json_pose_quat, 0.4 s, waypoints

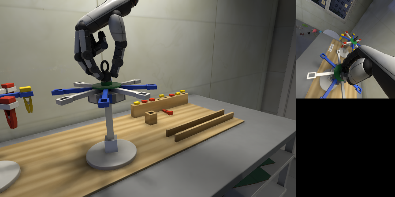R 561 354 260, -5 -4 -100, -5 100 -4, 18, tips 21 46 176, 34 85 178, 9 86 177, -14 61 79, -31 59 72. Base. Camera 64 407 329, 91 -31 -29, -33 -94 -2
{"arm": {"position": [0.561, 0.354, 0.260], "rotation": [0.024, 0.027, -0.999, 0.018], "gripper": 0.018, "thumb": [0.021, 0.046, 0.176], "index": [0.034, 0.085, 0.178], "middle": [0.009, 0.086, 0.177], "ring": [-0.014, 0.061, 0.079], "little": [-0.031, 0.059, 0.072]}, "base": [0.000, 0.000, 0.000]}

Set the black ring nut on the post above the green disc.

{"arm": {"position": [0.560, 0.357, 0.262], "rotation": [0.020, -0.260, -0.965, 0.007], "gripper": 0.004, "thumb": [0.023, 0.061, 0.172], "index": [0.032, 0.077, 0.175], "middle": [0.009, 0.079, 0.174], "ring": [-0.015, 0.061, 0.079]}}
